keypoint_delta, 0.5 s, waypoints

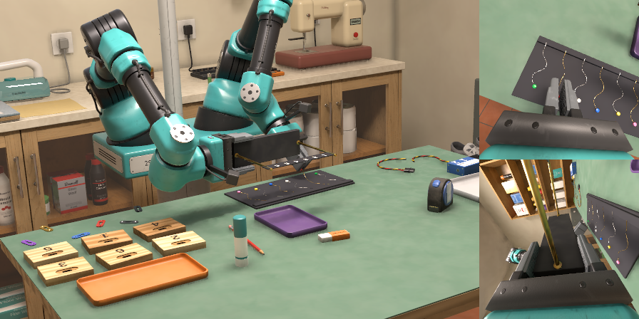R -11 470 1719, 85 1 53, -1 100 0, 60. L 127 555 1906, 50 68 -54, -72 -3 -70, 7. Camera 1401, -1 27 96, 100 5 0

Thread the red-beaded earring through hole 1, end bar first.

R500500500499508500501488500 L500411486513485495501493493
